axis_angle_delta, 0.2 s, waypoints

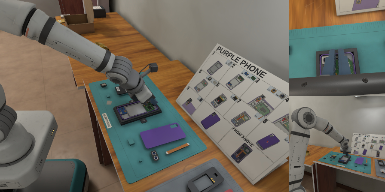R 631 75 35, 57 23 -79, 36 -93 0, 5. Base. Camera 529 -441 513, 9 75 -66, 100 -7 6

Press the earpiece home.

position: 0.0 0.0 -0.3; rotation: 0.88 -0.46 0.11 0.1; gripper: 0.8
